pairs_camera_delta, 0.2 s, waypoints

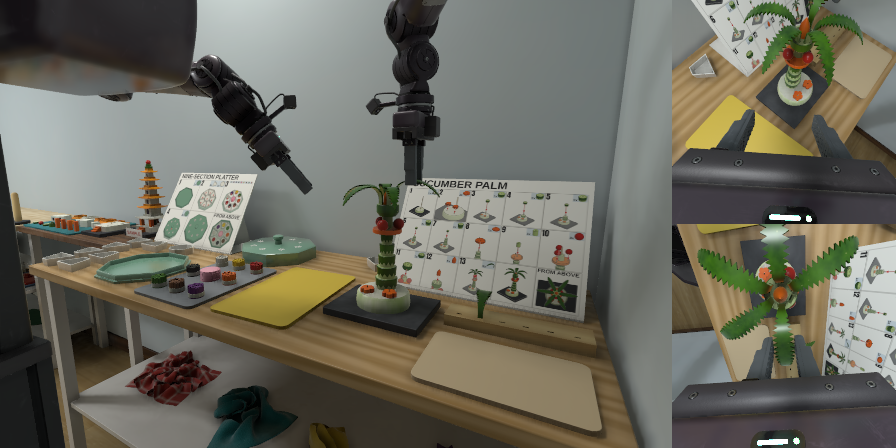R 151 -88 692, 2 99 17, 51 -16 85, 25. L -63 -79 733, 65 74 18, 7 18 -98, 70. Base. Camera 1095, 0 -98 -18

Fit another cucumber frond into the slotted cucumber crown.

R: position x=+1 y=+7 z=+1 rotation rx=+0.0 ry=+0.1 rz=+0.0 grip=-2 | L: position x=+0 y=+0 z=+0 rotation rx=-0.1 ry=+0.0 rz=+0.5 | base forward=+0 left=+0 turn_left=+0.0
